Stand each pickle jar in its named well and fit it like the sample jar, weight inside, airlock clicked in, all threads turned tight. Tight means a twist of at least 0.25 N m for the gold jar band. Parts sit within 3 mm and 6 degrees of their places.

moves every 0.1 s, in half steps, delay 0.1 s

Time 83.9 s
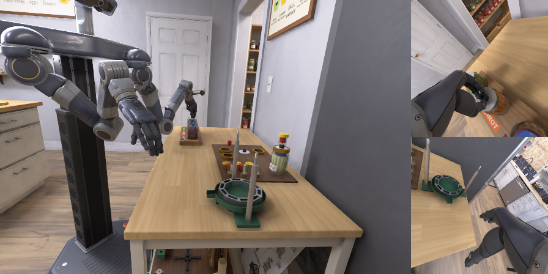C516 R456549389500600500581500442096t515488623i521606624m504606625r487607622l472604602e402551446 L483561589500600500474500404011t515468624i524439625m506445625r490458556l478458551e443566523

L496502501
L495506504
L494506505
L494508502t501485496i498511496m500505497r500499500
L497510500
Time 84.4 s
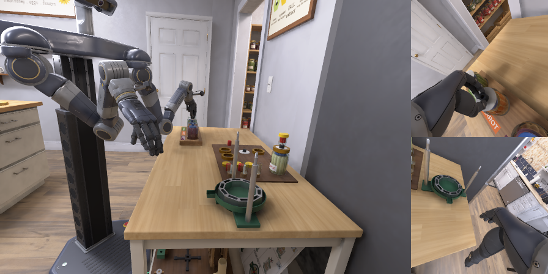C516 R456549389500600500581500442096t515488623i521606624m504606625r487607622l472604602e402551446 L483562590500600500474500404011t515469624i524439625m506445625r490458556l478458551e442567523

hold
hold
hold
L497502500t500491497i499506498m500502499
Lt500499500i500501500m500501500
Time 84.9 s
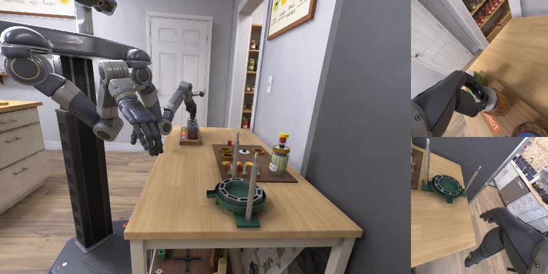C516 R456549389500600500581500442096t515488623i521606624m504606625r487607622l472604602e402551447 L483563590500600500474500404012t515469624i523440625m506446624r490457556l478458551e441567522

L497500500t500501500i500499500m500499500
L497498500t500502500i500497500m500497500
L499496498t500503500i500496500m500496500
L499488498t500507500i500493500m500488500r500501502l500501501
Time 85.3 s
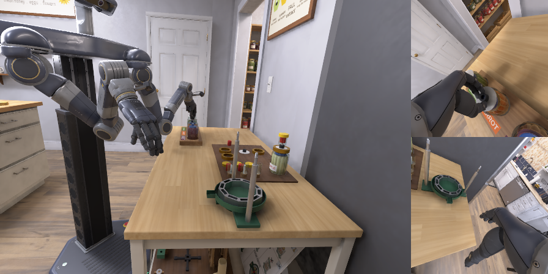C516 R456549389500600500581500442096t515488623i521606624m504606625r487607622l472604602e402551447 L483563590500600500474500404017t515472624i524437625m506443624r490457556l478458551e442567522

L498474497t500509500i500490500m500484500r500503503l500502504
L502462493t500506500m500487501r500502506l501502506
L525462474500506500500r500501504l500500504
L550472453500512500500r500500503l500500502
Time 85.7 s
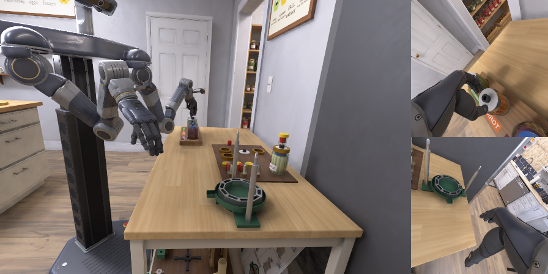C516 R456549389500600500581500442096t515488623i521606624m504606625r487607622l472604602e402551446 L485556587500600500472500404037t514480624i524428625m506428625r490460561l478460556e446564525

L566492438500516500500r500500502l500500502
L573508434500516500500r500500502
L572520432500516500500r500500502e500504480
L570524433499516498500r500500502l501500502
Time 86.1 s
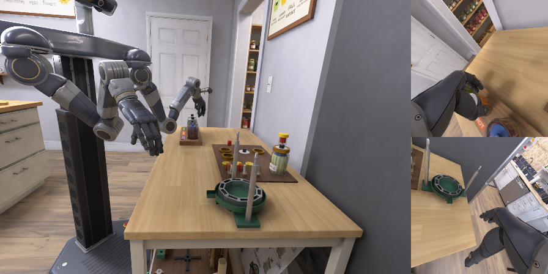C516 R456549389500600500581500442096t515488623i521606624m504606625r487607622l472604602e402551446 L501557573499600500460500408038t514480624i524427625m506427625r490460564l478460558e448564521

L570528436499516498500r500500502
L570530436499516498500r500500502
L571530435499516498500l500501501
L570532433500516500500
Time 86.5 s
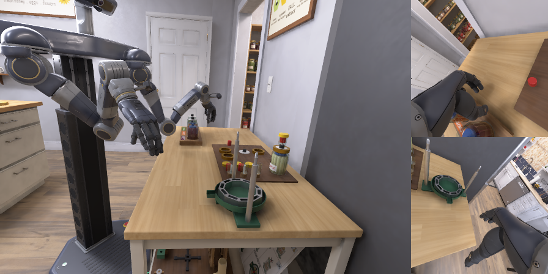C516 R456549389500600500581500442096t515488623i521606624m504606625r487607622l472604602e402551447 L518564559500600500449500414038t514480624i524427625m506427625r490460566l479460559e450565516

L568532435502516499500
L570530436500516497500
L570530436499516498500
L570530436499516498500
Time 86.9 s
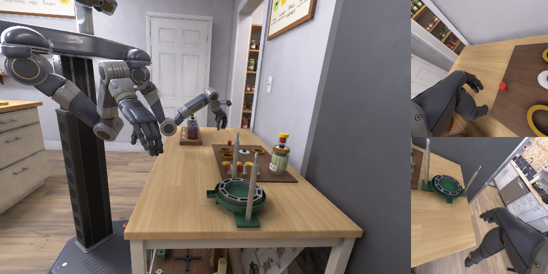C516 R456549389500600500581500442096t515488623i521606624m504606625r487607622l472604602e402551447 L534572544500600500439500421038t514480624i524427625m506427625r490460566l479461560e453563513

L568532435499516498500e524488495
L568532435502516499500
L568532437502516499500
L568532437499516498500
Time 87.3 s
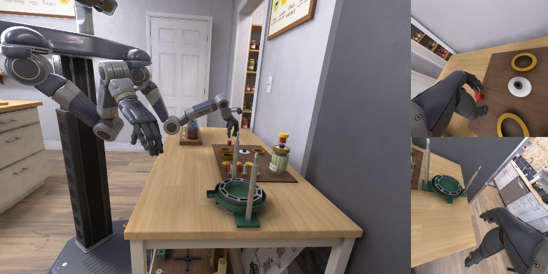C516 R456549389500600500581500442096t515488623i521606624m504606625r487607622l472604602e402551447 L550580530499600501430500429038t514480624i524427625m506427625r490460566l479461560e459560511

L563532441499516498500
L554532448499514498500
L538526464500510497500
L522518479
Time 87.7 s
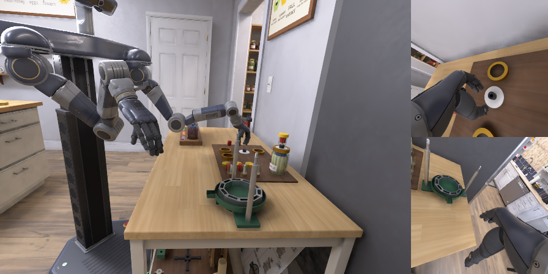C516 R456549389500600500581500442096t515488623i521606624m504606625r487607622l472604602e402551447 L563587518499600500423500436038t514480624i524427625m506427625r490460566l479461560e466555508

L508508491499502498500
L500500497
hold
hold
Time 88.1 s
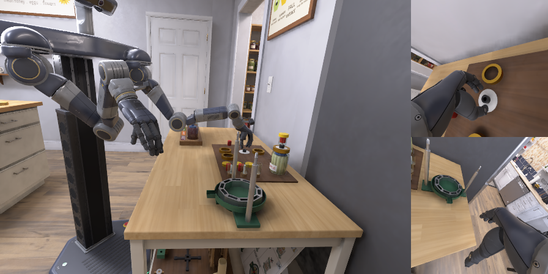C516 R456549389500600500581500442096t515488623i521606624m504606625r487607622l472604602e402551447 L564589517500600500422500437038t514480624i524427625m506427625r490460566l479461560e466555508

L497512500t501495500i500503500m500505500
L498524501i500504500
L498524501t500495500i500504500m500506500
L496516501t500496500i500504500m500505500
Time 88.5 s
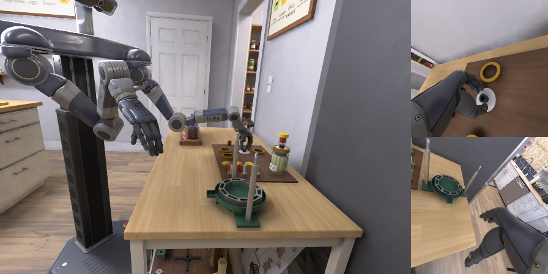C516 R456549389500600500581500442096t515488623i521606624m504606625r487607622l472604602e402551447 L564593517500600500422500437029t515475624i524431625m506432626r490460566l479461560e466555508

Lt500496500i500504500m500505500
Lt500496500i500504500m500506500
L497498500t500496500i500504500m500506500
Lt500496500i500504500m500506500
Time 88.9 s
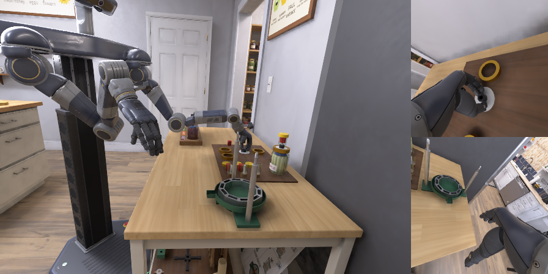C516 R456549389500600500581500442096t515488623i521606624m504606625r487607622l472604602e402551447 L564594517500600500422500437019t515471624i524436625m506439626r490460566l479461560e465556508

Lt500496500i500504500m500506499
Lt500501500i500504500m500500499
Lt500498499i500499500m500502499
L497494500t500491497i499502499m500504498r500500499l500500499
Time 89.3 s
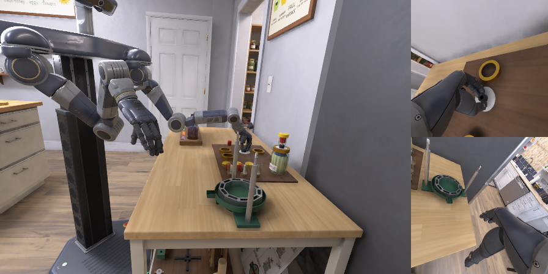C516 R456549389500600500581500442096t515488623i521606624m504606625r487607622l472604602e402551447 L564594517500600500422500437016t515471625i524439625m506441625r490460566l479461560e465556508

L496478501t501484495i499504498m500507497r500500497l501500497
L491456504t501484496i499507498m500508497
L474436512500498500500r500500497l501499497
L454424522500496500500t501486496i499507498r500500497l501500497
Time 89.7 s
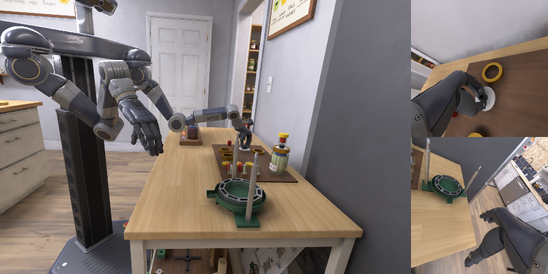C516 R456549389500600500581500442096t515488623i521606624m504606625r487607622l472604602e402551447 L562585519500600500423500437013t515468624i524438625m507442625r490460563l479461557e465556508

L435428533500496500500t501485495i499508498m499509496r500500497
L421438541500494500500t501484495r500500497l500500498
L412448545501494502500r500500497l500500498
L408456548501494502500i498508497l500500498
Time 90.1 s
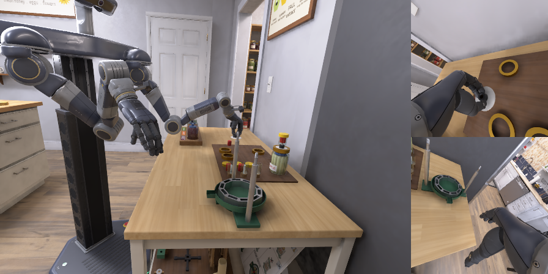C516 R456549389500600500581500442096t515488623i521606624m504606625r487607622l472604602e402551447 L546572527501600500425501434012t515468624i524438625m506442625r491460559l479461554e458561510

L407464549498494501500r500499498l500499498e463520517
L405468550498494501500
L405470550501492502500
L405474550501492502500r499499499l500499499
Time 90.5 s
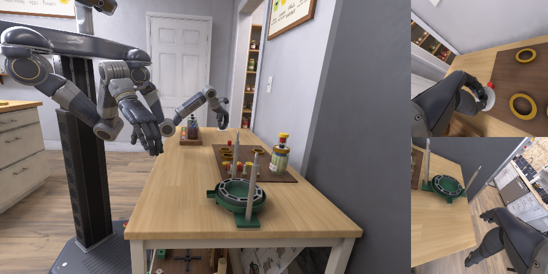C516 R456549389500600500581500442096t515488623i521606624m504606625r487607622l472604602e402551447 L525564538501600500429501430012t515468624i523438625m506443625r491459558l479460552e449566513

L404476551500494503500
L404476551500494503500
L402478550500494500500r500499499l500499499
L401482551500492500500
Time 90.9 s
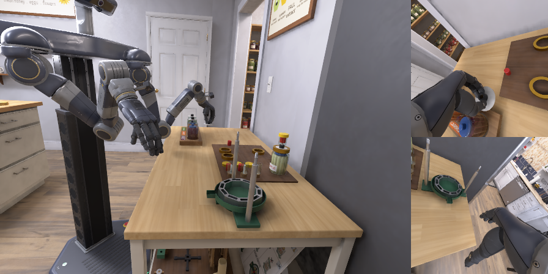C516 R456549389500600500581500442096t515488623i521606624m504606625r487607622l472604602e402551447 L505559549501600500432501427012t515468624i523438625m506443625r490458557l478459551e441569513

L407488549500492503500
L418498543500494503500
L443510530500496500500
L465516516
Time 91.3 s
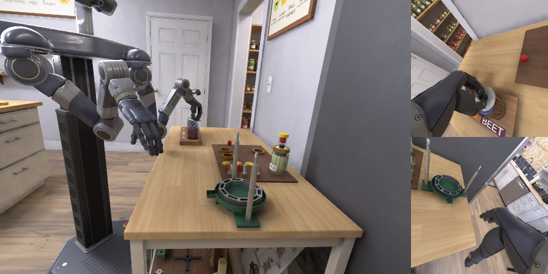C516 R456549389500600500581500442096t515488623i521606624m504606625r487607622l472604602e402551447 L487559558501600500436500424012t515468624i523438625m506443625r490458556l478458551e434571513

L483510507
hold
hold
hold
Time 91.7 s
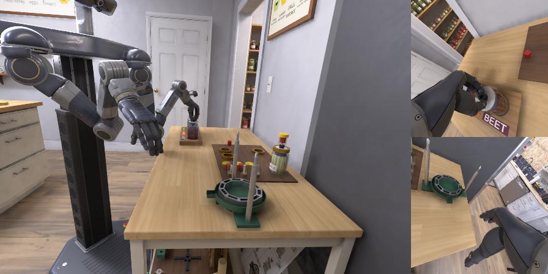C516 R456549389500600500581500442096t515488623i521606624m504606625r487607622l472604602e402551447 L486561559500600500436500423012t515468624i523438625m506443625r490458556l478458551e432571512

L497502500
L496506501
L494508502
L494508502
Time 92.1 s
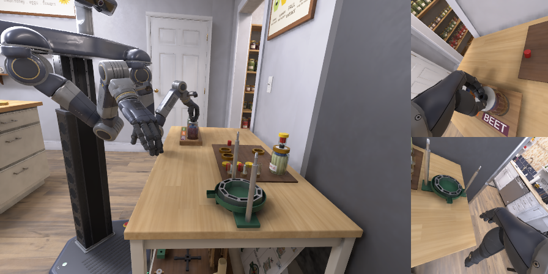C516 R456549389500600500581500442096t515488623i521606624m504606625r487607622l472604602e402551447 L485562560500600500436500423012t515468624i523438625m506443625r490458556l478458551e431571511

L496508501
L497506500
hold
hold
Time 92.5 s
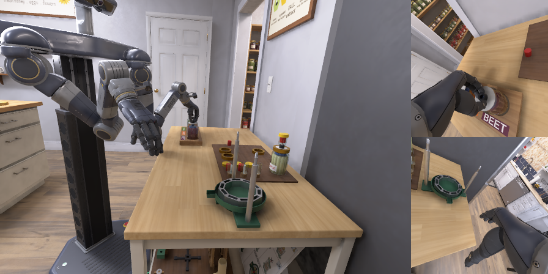C516 R456549389500600500581500442096t515488623i521606624m504606625r487607622l472604602e402551447 L485563560501600500436500423013t515468624i524438625m506443625r490458556l478458551e430572511

Lt500490497i500505498m500506497
L499500498t500498500i500501500m500501500
Lt500501500i500499500m500499500
L497498500t500502500i499497500m500497500
L497494500t500503500i500496500m500496500
L499490498t500505500i500495500m500493500r500500501l500500501
L505482496t500512500i500487500m500484500r500500503l500502504
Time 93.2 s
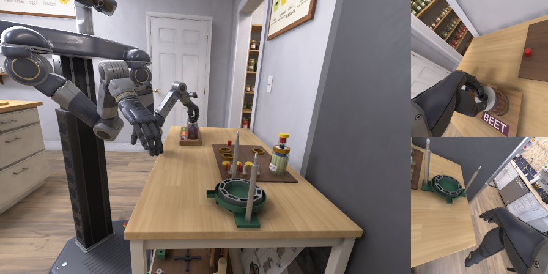C516 R456549389500600500581500442096t515488623i521606624m504606625r487607622l472604602e402551447 L485563560500600500436500423020t515471625i523435625m506439625r490458556l478458551e431572511

L514478492500502500500t500519500i500480500m500478500r500501504l500501503
L541488482500508500500t500524500i500474500m500475500r500502507l501502505
L567504470500512500500t500523500i500477500m500476500l500500503e520494510
L581514462500514500500i500487500r500500503l500500503
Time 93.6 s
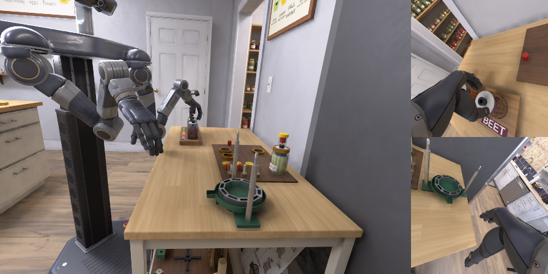C516 R456549389500600500581500442096t515488623i521606624m504606625r487607622l472604602e402551447 L492560557500600500433500426067t515493625i523410626m506413626r490460562l478460555e436570514

L584516463500516500500r500500502l500500502
L586518461500516500500r500500502
L587518460500516497500
L587518460500516497500l501500501
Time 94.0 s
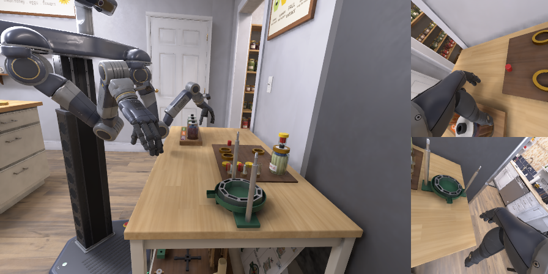C516 R456549389500600500581500442096t515488623i521606624m504606625r487607622l472604602e402551447 L512564548499600500424499435088t515505625i523401625m506402625r490460565l478460558e442568514

L586520461500516497500
L586520461500516497500
L586520461499516498500l500501501
L587520460499516498500
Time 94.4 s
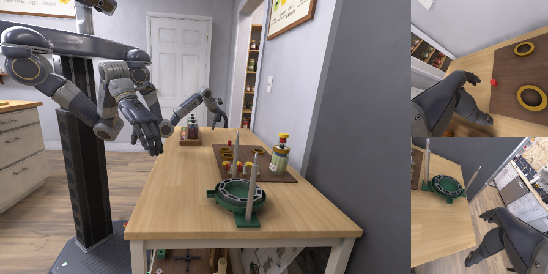C516 R456549389500600500581500442096t515488623i521606624m504606625r487607622l472604602e402551447 L532569540500600500417500445088t515505625i523401625m506402625r490460566l479460559e451565514

L587520460500516497500
L587520463500514497500
L586520461500514497500e548468504
L586522461500516497500
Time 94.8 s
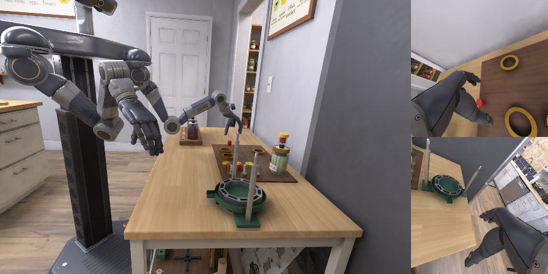C516 R456549389500600500581500442096t515488623i521606624m504606625r487607622l472604602e402551447 L552574531499600500411499454088t515505625i523401625m506402625r490460566l479461560e461558514

L587524463499516498500
L586526461499516498500
L584528463500516497500
L575532467500514497500
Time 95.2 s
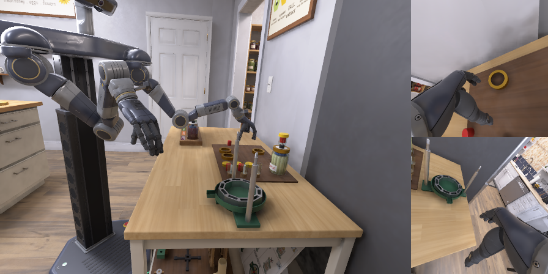C516 R456549389500600500581500442096t515488623i521606624m504606625r487607622l472604602e402551447 L572581522499600500406499466088t515505625i523401625m506402625r490460566l479461560e473548513

L563532471500510497500
L541530482499506496500
L520524490499504496500
L505512496
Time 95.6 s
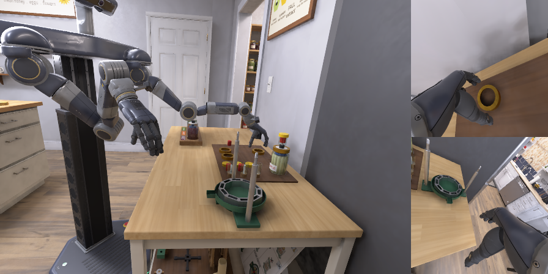C516 R456549389500600500581500442096t515488623i521606624m504606625r487607622l472604602e402551447 L584588517499600500404499473088t515505625i523401625m506402625r490460566l479461560e481538511

hold
L496498501
hold
L497502500t500497500i500504500m500504500
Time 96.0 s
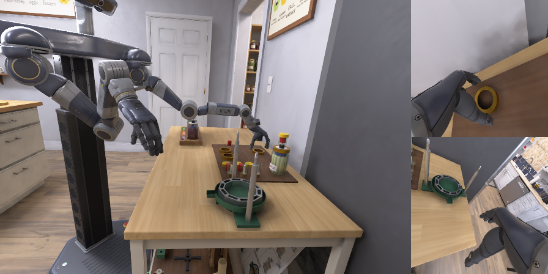C516 R456549389500600500581500442096t515488623i521606624m504606625r487607622l472604602e402551447 L585589517500600500404500473088t515505625i523401625m506402625r490460566l479461560e480539511

L498514501t500496500i500505500m500505500
L497524502
L496522501t500497500i500504500m500505500
L496516501500500500500t500497500i500505500m500505500
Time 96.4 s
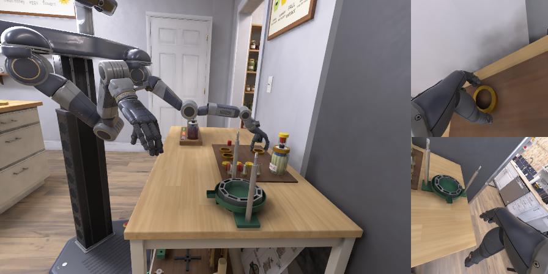C516 R456549389500600500581500442096t515488623i521606624m504606625r487607622l472604602e402551447 L585593517500600500404500473079t515501625i523407625m506406625r490460566l479461560e481538511

Lt500497500m500505500
Lt500497500i500505500m500505500
L496498498t500497500i500505500m500505500
Lm500505500
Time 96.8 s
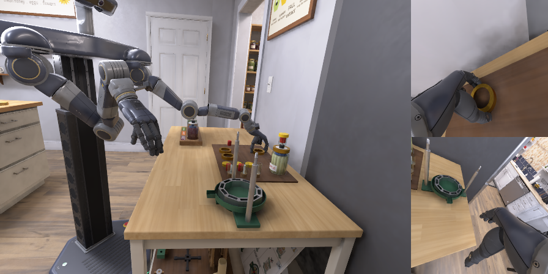C516 R456549389500600500581500442096t515488623i521606624m504606625r487607622l472604602e402551447 L585595517500600500404500473070t515497625i523412625m506413625r490460566l479461560e481538511

Lt500502500i501500500m500501500
Lt500486500i500506500m500506499r500500499l500500499
Lt501469497i499514499m500513497r500500497l501500497
L496494501t503456492i498521497m500519495
L489482508500496500500t503459493i498521498m500520496r500500497l501499497
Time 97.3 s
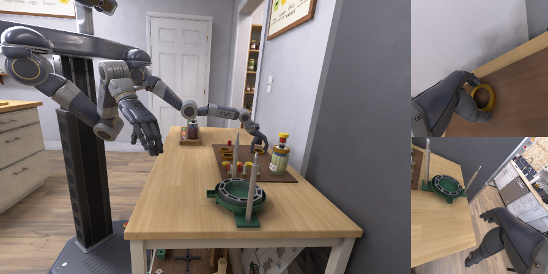C516 R456549389500600500581500442096t515488623i521606624m504606625r487607622l472604602e402551447 L585595517500600500404500473065t515494625i524415625m506415625r490460564l479461558e481538511

L479470518500490500500t503458491i498523497m500522495r500500497l501499497
L462462536500480500500
L444458552500470500500r500500497l500500498
L434456562500464500500
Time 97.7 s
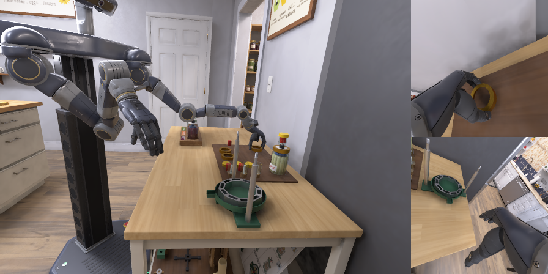C516 R456549389500600500581500442096t515488623i521606624m504606625r487607622l472604602e402551447 L579589523500600500407500462064t515494625i524415625m506416625r490460561l479460554e474546513

L430456567500460500500r500499497l500500498
L430458567500458500500
L430458567501460502500
L428458568500460503500r499499498l500499499
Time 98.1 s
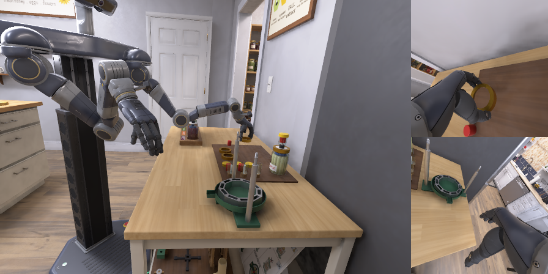C516 R456549389500600500581500442096t515488623i521606624m504606625r487607622l472604602e402551447 L564580538501600500423501436064t516494625i524415625m506416625r491459558l479460552e467553515

L427458569500460503500
L428458568501460502500
L428458568500458500500
L429458569500458500500t502458491r500498499l500499499e497498522
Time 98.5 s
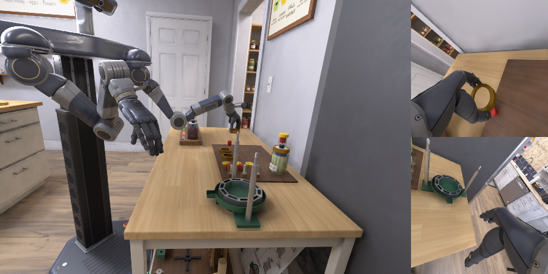C516 R456549389500600500581500442096t515488623i521606624m504606625r487607622l472604602e402551447 L548571553501600500446500416064t516494625i524415625m506416625r490458556l478459551e464555517

L429458569501460502500
L428458568501460502500
L428458568500460503500
L430458567498460501500
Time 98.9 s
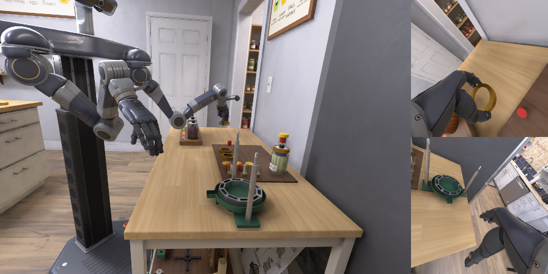C516 R456549389500600500581500442096t515488623i521606624m504606625r487607622l472604602e402551447 L533562568501600500474500403064t515494625i524415625m506416625r490457556l478458551e464554522

L430458567500460500500
L428458568501460502500
L428458568501460502500
L428458568500460500500
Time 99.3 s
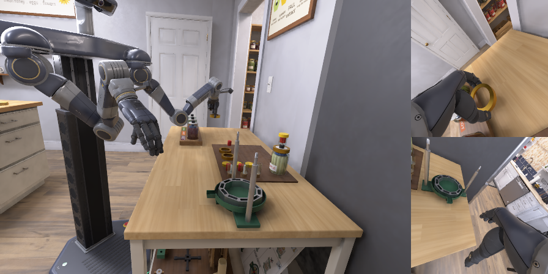C516 R456549389500600500581500442096t515488623i521606624m504606625r487607622l472604602e402551447 L518553583500600500505500400064t515494625i524415625m506416625r490457556l478458551e466551528

L428460568500460500500
L428462568501458502500
L427468569501458502500e513470530
L425478570500458500500e519468516
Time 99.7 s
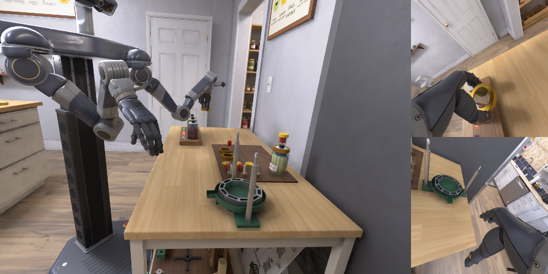C516 R456549389500600500581500442096t515488623i521606624m504606625r487607622l472604602e402551446 L502545598500600500537500407064t515494625i524415625m506416625r490457556l478458551e468545536

L425490570500458500500e520468510
L429514565501460502500e505480516
L437538559501464502500
L453560544500474500500
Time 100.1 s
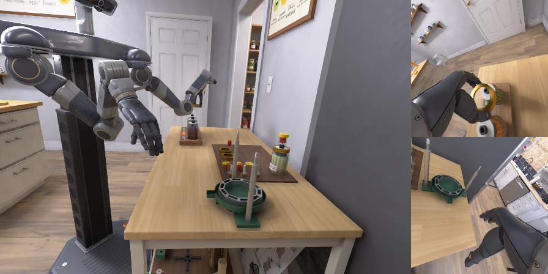C516 R456549389500600500581500442096t515488623i521606624m504606625r487607622l472604602e402551446 L486546613500600499563500423064t515494625i524415625m506416625r490457556l478458551e469540540

L470572527502486499500
L486560511503494500500
L494540502
L497518500
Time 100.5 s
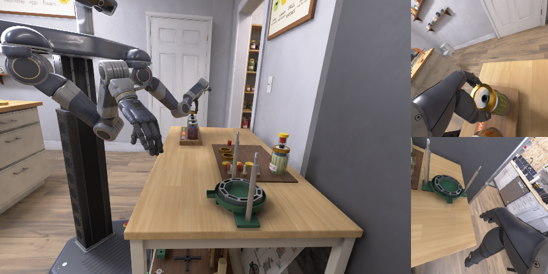C516 R456549389500600500581500442096t515488623i521606624m504606625r487607622l472604602e402551446 L481560619500600500571500430064t515494625i524415625m506416625r490457556l478458551e465545539

hold
hold
L496498498
L496502498
L496508498
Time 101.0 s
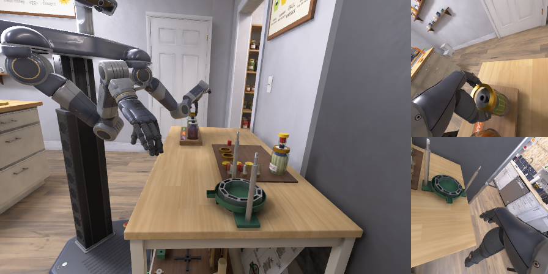C516 R456549389500600500581500442096t515488623i521606624m504606625r487607622l472604602e402551446 L481561619500600500571500430064t515494625i524415625m506416625r490457556l478458551e465545539

L494510499
L496510501
L497508500
L497508500
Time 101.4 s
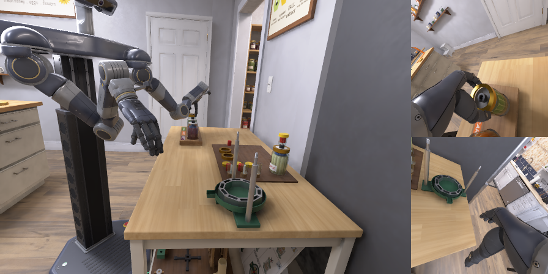C516 R456549389500600500581500442096t515488623i521606624m504606625r487607622l472604602e402551446 L481564619500600500571500430064t515494625i524415625m506416625r490457556l478458551e464546538

L497506500
L497504500
L497502500
hold
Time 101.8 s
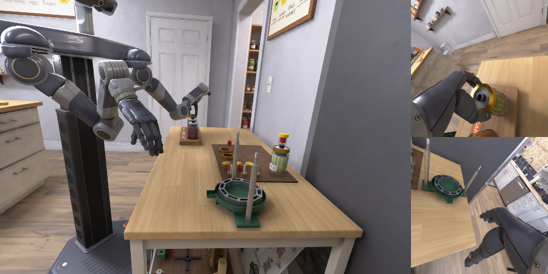C516 R456549389500600500581500442096t515488623i521606624m504606625r487607622l472604602e402551446 L481565619500600500571500430064t515494625i524415625m506416625r490457556l478458551e464547538

hold
L497504500500530500500
L497504500500562500500
L497506500497584500500
L497506500498598501500
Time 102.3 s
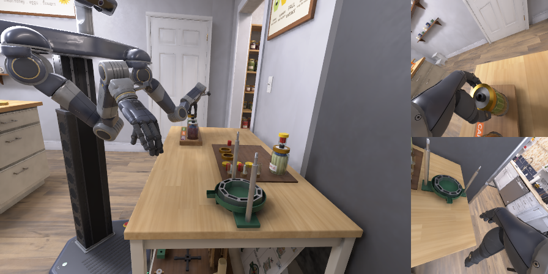C516 R456549389500600500581500442096t515488623i521606624m504606625r487607622l472604602e402551446 L481565619500600500546500411064t515494625i524415625m506416625r490457556l478458551e459553535

L497506500500602500500
L497506500500602500500
L497506500500604500500
L497506500499604498500
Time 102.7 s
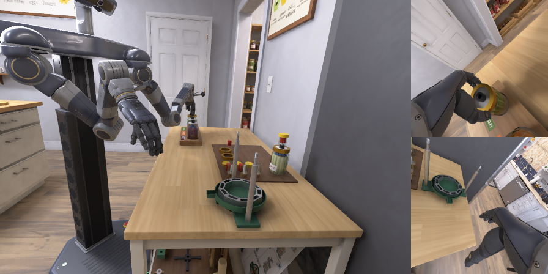C516 R456549389500600500581500442096t515488623i521606624m504606625r487607622l472604602e402551446 L481565619500600500471500404064t515494625i524415625m506416625r490457556l478458551e451558536

L497506500497604500500
L497506500500604500500
L499506498500604500500
L496506498498604501500
